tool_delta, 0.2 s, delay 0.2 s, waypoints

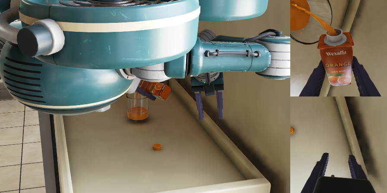R 181 474 1058, 17 94 29, 98 -13 -16, 40. L 37 500 1317, 78 60 18, 45 -74 51, 47. Camera 1631, 0 37 93, 100 0 0

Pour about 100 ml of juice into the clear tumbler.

R501500500 L500504501500500490494
